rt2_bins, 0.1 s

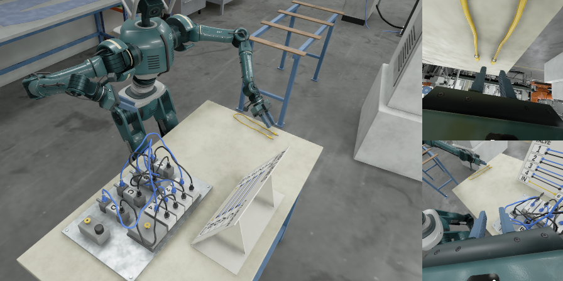R 307 -355 333, 41 69 -60, 86 -51 1, 28. L 629 258 50, 76 -7 -65, 10 100 0, 28. Base. Camera 1096 -982 1038, -42 62 -66, 80 60 6

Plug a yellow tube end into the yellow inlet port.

0 128 128 128 128 128 128 189 132 128 126 128 128 128 189 128 128 128
